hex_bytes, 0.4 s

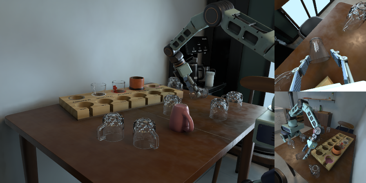R 333 333 1276, 52 85 9, 16 0 -99, 84. Camera 373, 1 26 97, 100 -2 0

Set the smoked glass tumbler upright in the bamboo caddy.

7FF7F97F980181080264F
